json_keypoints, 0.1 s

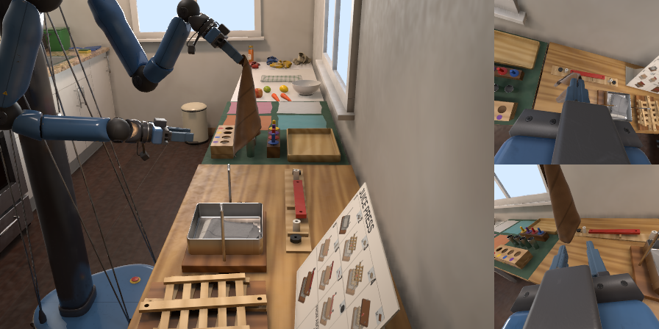R 421 -96 228, 91 36 -21, 37 -93 0, 38. L 588 28 454, 72 -13 -69, -7 -99 12, 2. Base. Camera 662 -1465 709, -3 92 -40, 100 2 -3
{"right": {"points": [311.4, -138.7, 252.9, 410.0, -68.8, 227.5, 431.2, -122.9, 227.7]}, "left": {"points": [502.6, 44.0, 535.8, 587.8, 17.1, 454.9, 589.2, 38.7, 452.2]}, "base": [0.0, 0.0, 0.000]}

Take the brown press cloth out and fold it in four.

{"left": {"points": [502.5, 44.0, 535.8, 587.8, 18.0, 454.9, 589.1, 37.8, 452.4]}}
